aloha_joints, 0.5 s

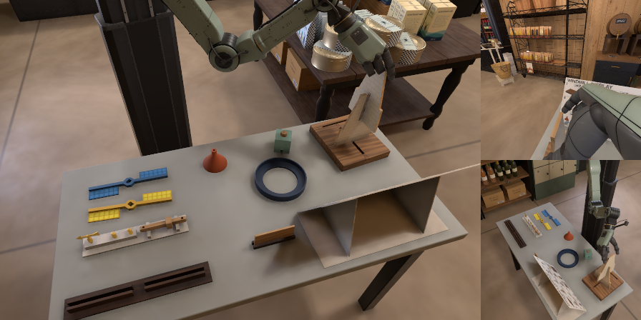R joints -53 29 101 -19 -83 69, 539 535 341, 10 57 -82, 98 -17 0, 63, tips 19 0 148, 20 111 150, 8 53 89, -13 49 80. Torso joints 714. Camera 1079 -274 876, -58 35 -74, 51 86 0
[-0.920, 0.498, 1.761, -0.332, -1.456, 1.203, 0.55, 0.019, 0.000, 0.148, 0.020, 0.111, 0.150, 0.008, 0.053, 0.089, -0.013, 0.049, 0.080, 0.714]

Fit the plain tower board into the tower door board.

[-0.920, 0.519, 1.774, -0.330, -1.489, 1.190, 0.55, 0.020, 0.000, 0.149, 0.020, 0.112, 0.150, 0.008, 0.053, 0.089, -0.013, 0.048, 0.079, 0.714]
